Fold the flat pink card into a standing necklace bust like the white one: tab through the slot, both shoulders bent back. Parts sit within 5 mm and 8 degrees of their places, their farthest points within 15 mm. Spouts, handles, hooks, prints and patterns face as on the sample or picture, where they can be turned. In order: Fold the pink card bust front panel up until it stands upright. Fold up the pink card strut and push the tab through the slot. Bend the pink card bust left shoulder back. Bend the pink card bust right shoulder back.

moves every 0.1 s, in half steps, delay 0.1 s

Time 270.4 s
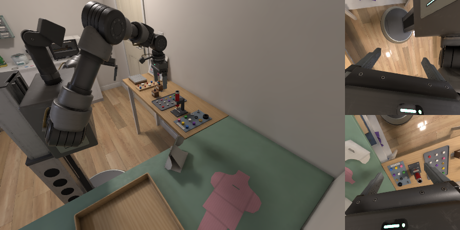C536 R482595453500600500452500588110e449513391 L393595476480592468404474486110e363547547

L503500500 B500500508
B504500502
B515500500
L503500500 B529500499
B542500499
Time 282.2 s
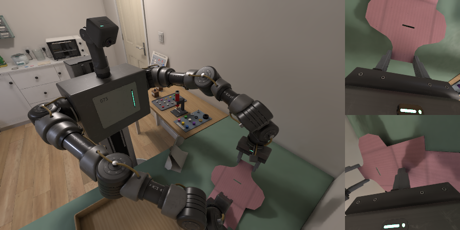C536 R551664321553566553453575454000e457602315 L577645350500600500426500568056e538569400

R501510501 L503504503
L504510504
L504518504500498500500
L504518504497482503500
L504512504493462507500
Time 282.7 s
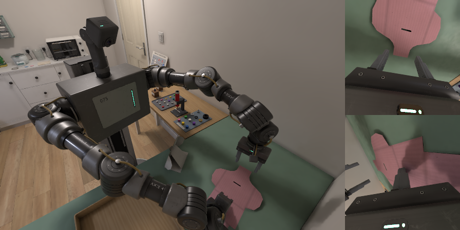C536 R552665322553566553453575453000e458603316 L578647351500600500426500567070e539570400

L506510505489436512500e529510533
L507512507486414517493e538510547
L509514508488404522500e542512552
L509514508490402526500e540522551
L506514508493404529493e534520548
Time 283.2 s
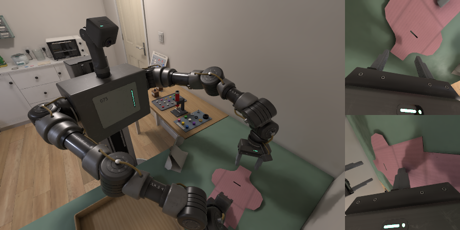C536 R552665322553566553453575453000e458603316 L580651353491599488401492511063e548574410

L507514510494404533493e531522548
L509512508497408535493e530524541
L507512507497414535494e523530537
L504510504498434528500e515524531
L503508503501456520500e511512521
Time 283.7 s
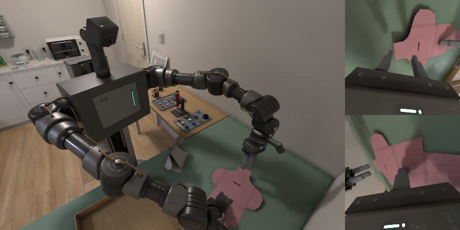C536 R552665322553566553453575454000e458602316 L581653355479594473426466441050e554580420

hold
L500500500500494503500
hold
hold
hold
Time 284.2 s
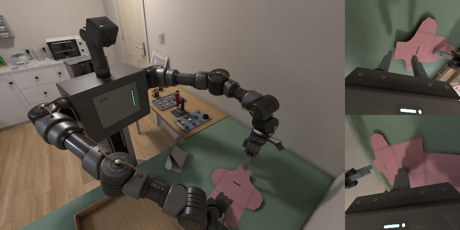C536 R552665322553566553453575453000e458603316 L582654355477593470437462432050e555580422

hold
hold
L501502499
hold
hold
hold
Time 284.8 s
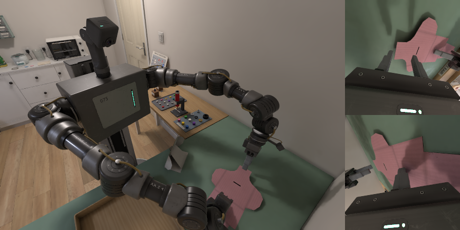C536 R552665322553566553453575453000e458603316 L582654355477593470437462432050e555580422

L498508496
L496518493
L493530490500498500500
L491536489
L491534489
L490524488
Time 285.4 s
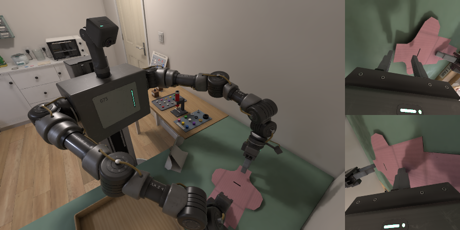C536 R552665322553566553453575453000e458603316 L580660353477593470438462431050e555584421

L491504489
L490484490
L490462488
L487448485
L482436478
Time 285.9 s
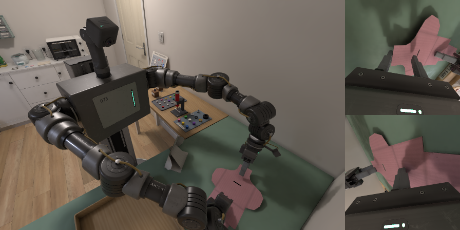C536 R552665322553566553453575453000e458603316 L578657351478593470438462431050e554582420

L476428473
L470430464e481446479
L466434460501500501464e478444477
L462442456e475456471
L459448453
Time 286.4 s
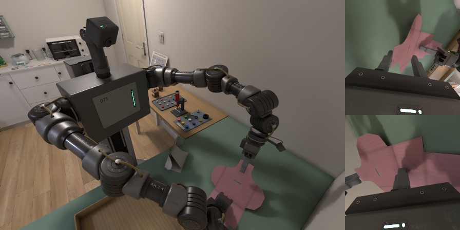C536 R552665322553566553453575453000e458603316 L572642344478593470438463431050e551572416

L465464459
R501506501 L471478467
L485492481
hold
hold
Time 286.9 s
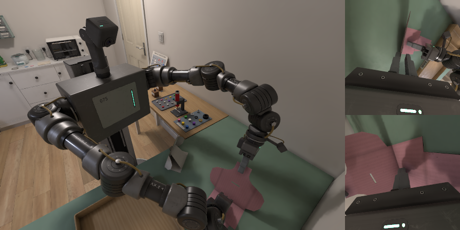C536 R552665322553566553453575454000e458603316 L564633336477593470438463431014e545567409

L501502501500500500486
hold
hold
hold
hold
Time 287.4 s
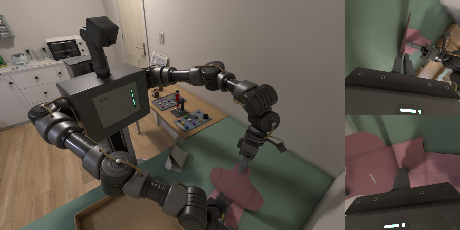C536 R552665322553566553453575454000e458603316 L564633336477593470438463431001e546567410

hold
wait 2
R497500497
R493498496499502501500 L501500499500502500500
R482494502497510503500 L502496504501508496500
R475488509493520502500 L500492511504514490500
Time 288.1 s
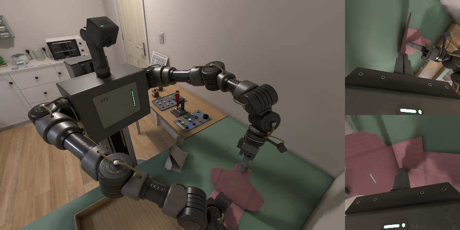C536 R551665322554567551451574454000e455603312 L564633336477593471436463432001e545567409

R465482520489530500500 L499486518509522484500
R464482532486538498500e411564431 L497482524512530481500
R463486542484544496500e428568457 L497480530513536480500
R462490547484550496500 L497476533515540478500
R461492554484554493500 L491468533518544475500e467442488
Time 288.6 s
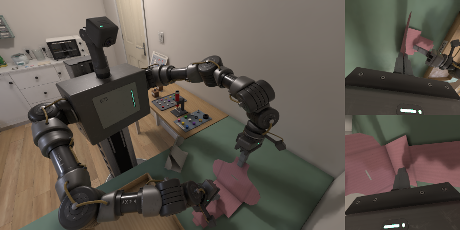C536 R543662328566570527440570462000e438613298 L564630341484597482419477446001e542561408

R464500554487550493500 L480456528518542475500e460430490
R476510543491536495500 L462442514515530478500e454426493
R490516529496522496500 L450436500511518483500e452434493
R498518514499510499500 L440440488508508486500e450442489
R499514507 L436450481505502488500e450448489
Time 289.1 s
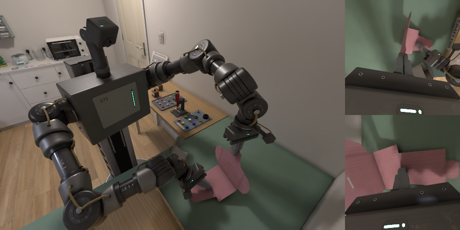C536 R537663338573568500433571477000e436622299 L556617345499600496405498468001e533545406

L438462481503500491500
R494496500 L457476487
R483478495 L497498500501500496500
R471462490 L532522510
R460448484 L551546515503500497500
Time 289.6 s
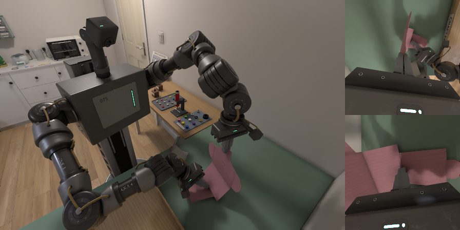C536 R534661338573569499433571478000e435621298 L549613343506600498405505468001e526539405

R448446482 L552560518503500497500
R438448478 L543570515501500496500
R434458477500500500524 L530570512500500494500
R440474480 L519558506
R453490483 L510540504
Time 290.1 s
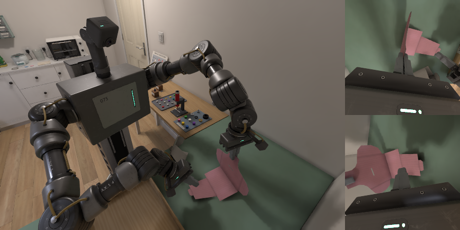C536 R521650333573568499433571478000e429615292 L558627346508600499405508468001e533546406

R470500488 L504524501
R481504494 L501512501
hold
hold
hold
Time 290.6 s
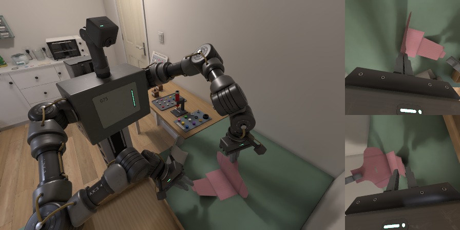C536 R515650331573568499433571478024e423615288 L559631346509600499405508468001e535549406

hold
hold
R513512501
R521524503500500500493
R523526505
R517518505500500500476
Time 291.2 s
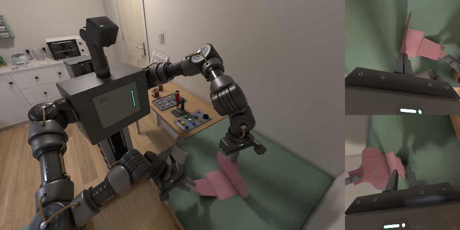C536 R518654332573569499433571478017e424618290 L559631346509600499405508468001e535549406

R509510503
hold
hold
R501502501499500504500
R501508501492498526500e553434511
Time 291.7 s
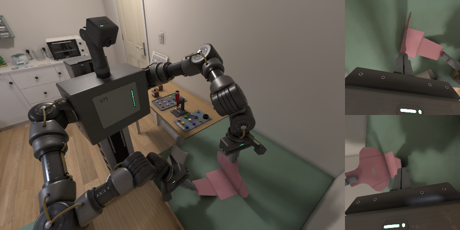C536 R519655332572569499432570477001e425618290 L559631346509600499406508468001e535549406

R499514501482498552500e602370532
R497522500474500575500e637324570
R496526499469500586500e646328616 Le501500501
R494522497469502583500e634358644
R496514496474502569500e607404649
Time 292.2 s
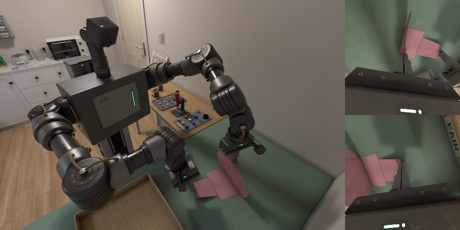C536 R519660332524596484407518468001e454584309 L559631346509600499406509468001e535549406

R496506496483502542500e563450602
hold
L500502497
hold
hold
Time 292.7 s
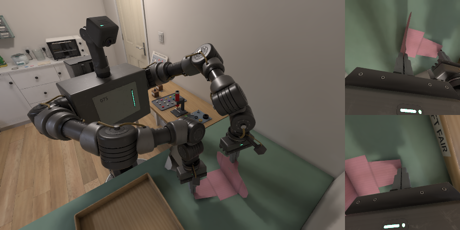C536 R518661332506597478405499468001e462578322 L559631346509600499405508469001e535549406

R501498501499500499523e500490503
R500498503500500497500e496488496 L501502501501500499500
R496498510503500491500e491486486
R492498520504500484500e481486471
R484500529507500471500e466478452
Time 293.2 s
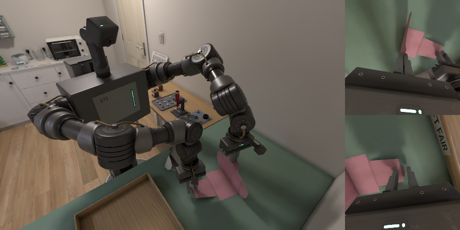C536 R518661333510597478405503468023e461577321 L559631346509600499405508469001e535549406

R477502533513500460476e448488427
R470506521518500448500e423508398
R469508507523498440500
R486512498522500441500
R510510498519500450500
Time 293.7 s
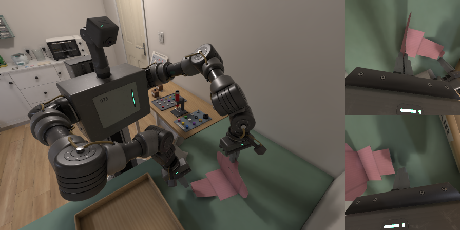C536 R512662338551586492416547472000e442580297 L559631346509600499405508469001e535549406

R530506503516500460500
R541494506513498466500
R546472507513496471500
R550450505515494475500
R564438502519488480500
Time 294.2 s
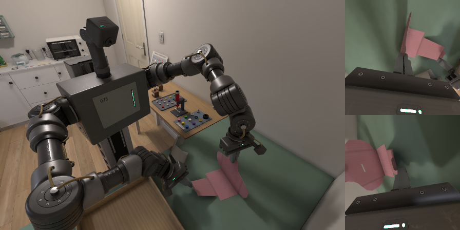C536 R520660339572570501432570477000e433592290 L559631346509600499405508469001e535549406

R576440500522482482500
R591454502523478484500e501512501
R596470505522478485500
R594492514517484488500
R583510522510490493500
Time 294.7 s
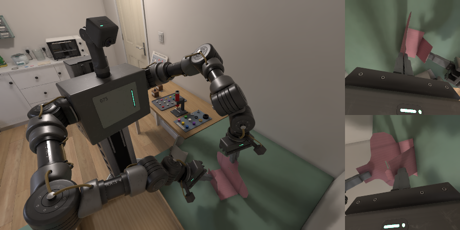C536 R542648340579556525447583482000e434596291 L559631346509600499405508469001e535549406

R563518523
R542516517
R520510508
hold
hold
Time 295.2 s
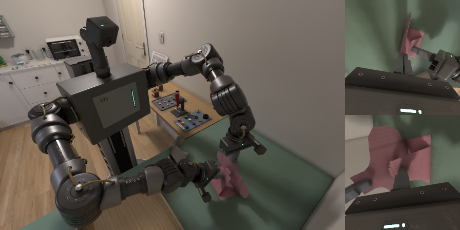C536 R551651343579555527448584482000e441600297 L559631346509600499405508469001e535549406

hold
R504506501
R507510501
R509510503 L497502500501500499500
hold
